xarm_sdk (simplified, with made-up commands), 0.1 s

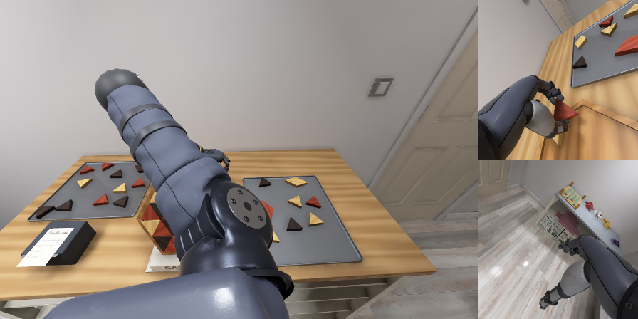R 597 -216 422, 0 0 -100, 100 0 0, 96, tips 15 -12 123, 21 106 124, 4 106 125, -13 107 122, -28 104 102. L 91 697 77, 21 5 -98, -94 -26 -21, 37, tips 15 -20 124, 24 -71 126, 6 -72 125, -10 -42 58, -21 -41 52. Base. Head 80 37. Camera 65 86 605, 14 78 -61, 98 -18 0
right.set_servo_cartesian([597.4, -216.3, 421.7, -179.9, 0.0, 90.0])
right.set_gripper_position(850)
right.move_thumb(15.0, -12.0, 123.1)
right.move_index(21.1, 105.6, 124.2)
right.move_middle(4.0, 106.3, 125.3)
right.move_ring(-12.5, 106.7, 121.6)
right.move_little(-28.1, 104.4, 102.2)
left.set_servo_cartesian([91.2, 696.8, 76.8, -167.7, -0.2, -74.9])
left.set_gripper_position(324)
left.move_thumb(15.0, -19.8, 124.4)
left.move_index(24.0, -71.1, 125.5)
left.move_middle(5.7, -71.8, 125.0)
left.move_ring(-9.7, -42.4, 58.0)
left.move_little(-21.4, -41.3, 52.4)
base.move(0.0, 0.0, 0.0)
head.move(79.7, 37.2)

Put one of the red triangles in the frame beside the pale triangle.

right.set_servo_cartesian([597.8, -216.6, 421.5, -180.0, 0.0, 90.0])
left.set_servo_cartesian([70.7, 711.1, 67.2, -167.0, 0.0, -71.8])
left.set_gripper_position(193)
left.move_thumb(15.0, -23.6, 123.9)
left.move_index(23.1, -69.2, 124.7)
left.move_middle(6.4, -70.3, 124.7)
left.move_ring(-9.7, -41.3, 60.6)
left.move_little(-21.4, -40.2, 54.5)
